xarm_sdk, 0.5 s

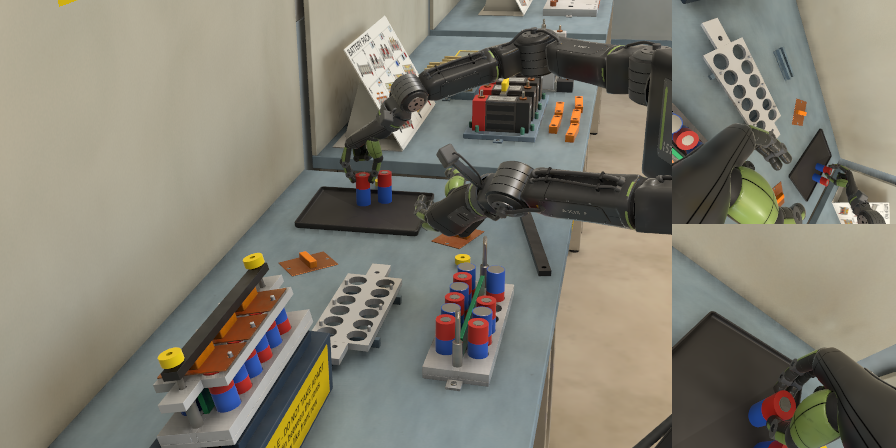R 547 -542 70, 0 0 -100, 85 -52 0, 24, tips 16 28 124, 24 67 125, 6 69 125, -10 40 64, -21 39 58. L 527 -5 245, -12 -99 0, -61 8 79, 46, tips 15 -16 124, 24 -77 125, 7 -77 125, -10 -40 66, -21 -39 59. Base. Camera 922 1377 822, -15 -90 -40, -98 18 -4
right.set_servo_cartesian([546.8, -542.2, 69.8, 179.9, 0.2, 58.7])
right.set_gripper_position(216)
right.move_thumb(15.5, 28.5, 123.7)
right.move_index(23.6, 67.1, 124.7)
right.move_middle(6.4, 68.6, 124.8)
right.move_ring(-9.7, 40.0, 63.9)
right.move_little(-21.1, 38.9, 57.7)
left.set_servo_cartesian([527.5, -4.7, 245.1, 89.7, -38.1, -6.5])
left.set_gripper_position(407)
left.move_thumb(14.8, -16.1, 124.0)
left.move_index(23.7, -76.9, 125.1)
left.move_middle(6.6, -77.2, 125.1)
left.move_ring(-10.3, -40.1, 65.8)
left.move_little(-21.3, -38.9, 59.3)
base.move(0.0, 0.0, 0.0)

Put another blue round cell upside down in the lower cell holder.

right.set_servo_cartesian([547.6, -543.0, 95.1, 179.9, 0.2, 58.7])
right.set_gripper_position(77)
right.move_thumb(16.6, 48.0, 117.7)
right.move_index(22.5, 56.7, 122.7)
right.move_middle(5.6, 56.3, 120.7)
right.move_ring(-9.7, 40.0, 59.7)
right.move_little(-20.8, 39.7, 53.5)
left.set_servo_cartesian([527.9, -5.1, 244.9, 89.6, -38.1, -6.4])
left.move_thumb(14.9, -16.1, 124.0)
left.move_ring(-10.3, -40.0, 65.7)
left.move_little(-21.0, -38.9, 59.3)
